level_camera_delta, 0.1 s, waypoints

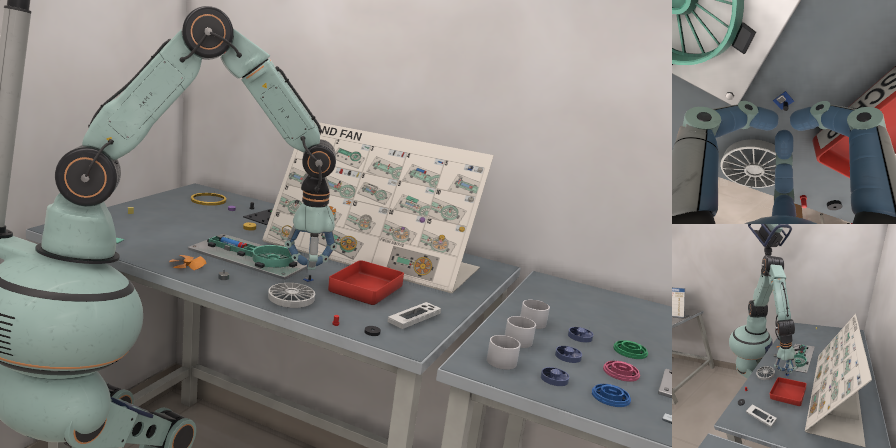R -3 610 1575, 0 100 0, 91 0 -41, 14, tips 0 -15 132, 13 8 132, -13 8 132. Base. Camera 646, 3 30 95, 100 -9 0

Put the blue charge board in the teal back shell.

R501510500500500500501t500500500i500500500m500500500 B500500500
